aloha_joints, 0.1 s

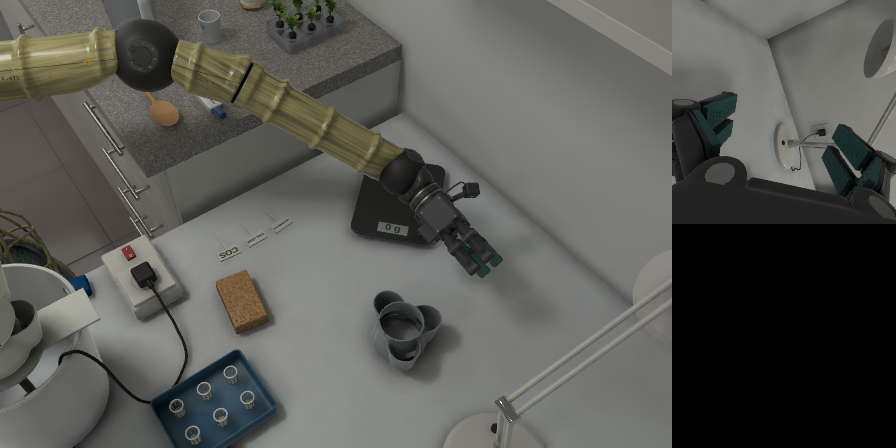R joints 95 22 -38 41 -63 -40 -115, 862 -973 120, 4 -97 -22, -57 -20 80, 112. Torso joints 557. Camera 286 -1334 1023, 36 51 -78, 81 -58 0
[1.654, 0.388, -0.657, 0.717, -1.105, -0.696, -2.013, 1.00, 0.557]

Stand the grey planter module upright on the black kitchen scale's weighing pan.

[1.711, 0.361, -0.658, 0.818, -1.069, -0.701, -1.895, 1.00, 0.557]
